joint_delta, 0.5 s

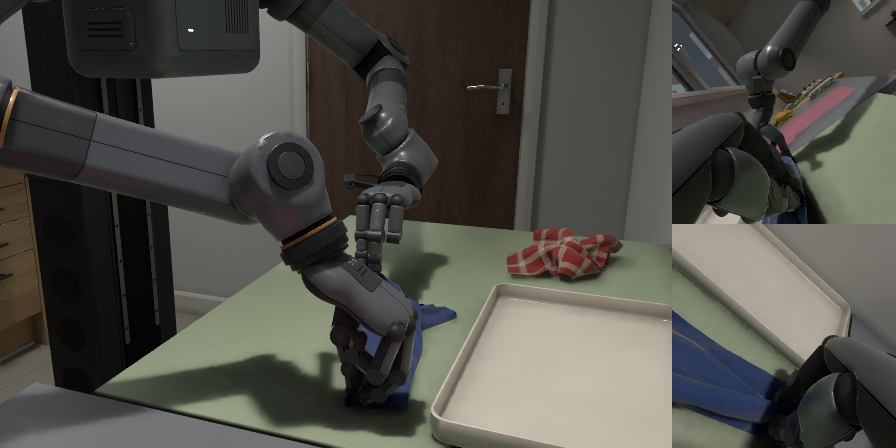R joints -2 65 -37 117 22 -49 53, 463 -304 20, -10 -1 -99, 99 2 -10, 0, tips 15 36 124, 24 50 125, 6 50 125, -14 43 56. L joints 37 49 -75 115 100 -12 -55, 389 -81 66, 6 -54 -84, -8 83 -55, 0, tips 15 -39 125, 24 -52 125, 6 -51 125, -14 -43 57. Torso joints 725. Base. Camera 641 -837 333, -36 90 -26, 93 37 0

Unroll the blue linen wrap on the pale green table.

R500500500499500501500500t508540479i498479490m500482489r500500500 L504504492505492504510500t503482494i499511496m500506497r500500500 B500500500
